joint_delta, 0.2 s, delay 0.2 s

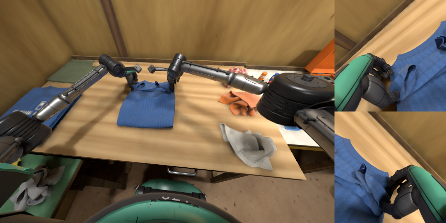R joints 85 11 -91 67 46 -60 61, 641 43 855, 4 0 -100, 99 14 4, 39, tips 15 20 124, 21 74 125, 4 74 125, -12 70 121, -28 72 110. L joints 54 45 -46 88 40 -64 32, 631 260 853, 3 1 -100, -100 1 -3, 40, tips 15 -19 124, 21 -74 125, 4 -73 125, -13 -73 122, -28 -74 109. Torso joints 238. Base. Head 6 46. Camera 135 8 1281, 59 7 -80, 10 -99 -1

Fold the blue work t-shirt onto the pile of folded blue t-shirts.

R496497496496478512514501t500499500i501500500m500500499r499503500l500504499 L488500501505479526513498t501494499i500502500m500501500r500503500l501502500
